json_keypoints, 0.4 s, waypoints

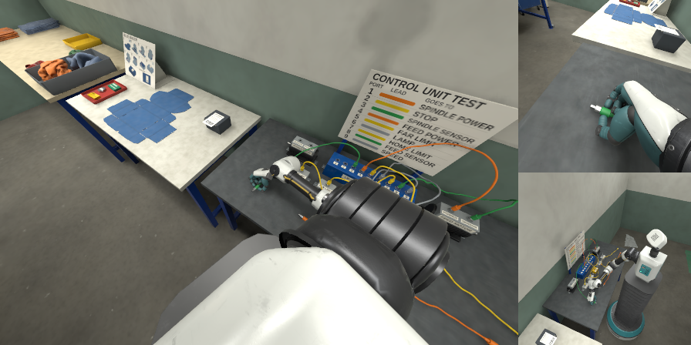R 376 -303 -3, -11 40 -91, 99 16 -5, 7, tips 18 31 106, 18 63 107, 6 43 74, -10 40 66, -21 39 60. Base. Head -39 55. Camera 46 -50 730, 44 -36 -82, -63 -77 0
{"arm": {"points": [388.9, -350.6, 106.1, 362.3, -305.1, -2.6, 389.4, -300.7, -3.9], "thumb": [17.5, 30.5, 106.1], "index": [18.0, 62.6, 107.4], "middle": [6.3, 43.4, 73.9], "ring": [-9.8, 40.2, 66.1], "little": [-21.3, 39.3, 59.7]}, "base": [0.0, 0.0, 0.000], "head": [-0.686, 0.959]}

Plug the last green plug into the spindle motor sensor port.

{"arm": {"points": [388.7, -350.9, 104.2, 365.3, -304.9, -4.6, 385.1, -301.7, -5.6], "thumb": [18.0, 38.7, 102.8], "index": [19.2, 52.8, 104.0], "middle": [6.2, 43.3, 73.2], "ring": [-9.8, 40.2, 65.1], "little": [-21.2, 39.3, 58.7]}, "base": [-0.1, 0.0, 0.000]}
